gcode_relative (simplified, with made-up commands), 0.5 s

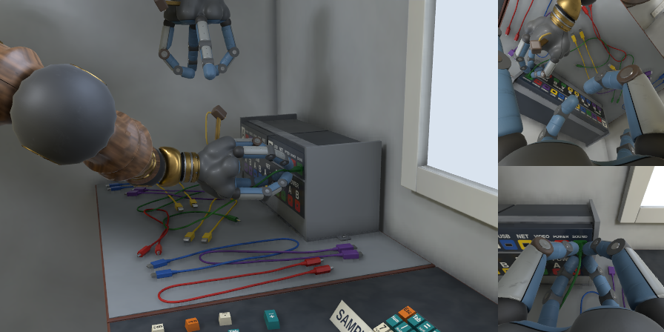R 817 -76 952, 99 2 -12, -7 -71 -70, 17, tips 0 -19 178, 17 0 177, 0 17 177, -18 0 177. L 676 27 1139, 0 0 -100, -100 7 0, 20, tips 0 20 163, 144 0 159, 0 -20 162, -144 0 160. Base. Camera 459 -1057 1209, 27 93 -23, 96 -29 -3

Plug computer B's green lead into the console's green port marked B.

T1 G91 G1 X-30.4 Y0.3 Z-0.1 A0.0 B0.0 C0.0 S25.2
T1 M100 (thumb) 0.0 0.2 0.2
T1 M100 (index) 0.1 -0.3 0.7
T1 M100 (middle) -0.1 -0.8 0.7
T1 M100 (ring) 0.1 -0.7 0.9
T2 G91 G1 X1.6 Y1.8 Z-7.3 A-0.1 B0.0 C1.0 S20.2
M100 (base) -0.7 -0.1 -0.1
